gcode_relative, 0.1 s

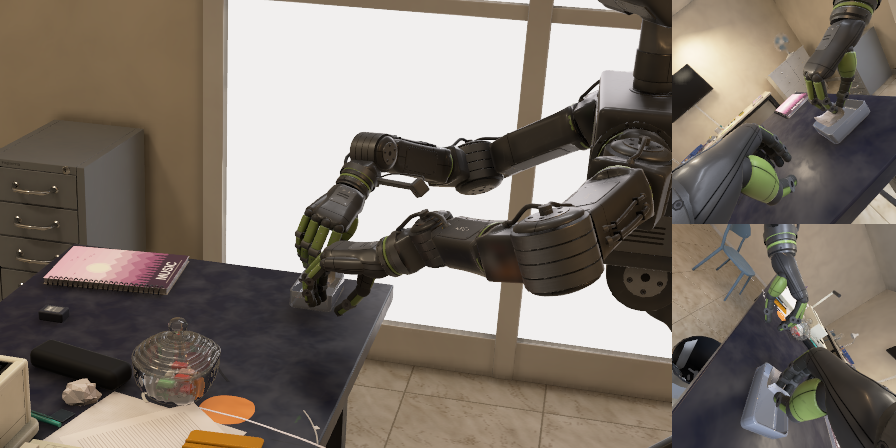R 503 91 52, 24 21 -95, 13 96 24, 1, tips 15 40 123, 21 55 125, 4 56 125, -13 52 122, -27 54 109. L 456 240 64, 36 -9 -93, -90 23 -37, 19, tips 15 -30 124, 21 -64 125, 4 -64 126, -12 -64 121, -27 -66 109. Camera 130 1742 756, 20 -92 -35, -97 -23 4

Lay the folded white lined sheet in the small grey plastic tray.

T1 G91 G1 X0.1 Y-0.3 Z-6.3 A-0.1 B0.0 C0.2 S0.2
T2 G91 G1 X0.0 Y0.0 Z0.0 A0.0 B0.0 C0.0 S19.4
